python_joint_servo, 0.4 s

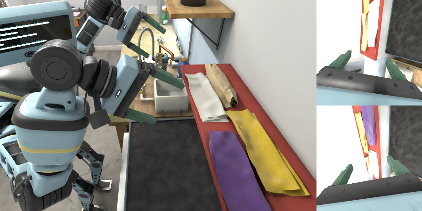R joints 111 36 -28 85 -120 102 -75, 575 -300 486, 81 24 -54, -52 -15 -84, 100. L joints 153 16 -91 87 82 -81 -21, 519 14 484, 84 -8 -53, -53 6 -85, 100. Torso joints 483. Base. Camera 590 -599 746, -6 74 -67, 100 9 0
right.servo_j([1.942, 0.620, -0.486, 1.489, -2.094, 1.783, -1.314])
right.gripper.move(0.100)
left.servo_j([2.675, 0.272, -1.596, 1.521, 1.431, -1.415, -0.374])
left.gripper.move(0.100)
torso.move(0.483)
base.move(0.000, 0.000, 0.000)

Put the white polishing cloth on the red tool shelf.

finish()
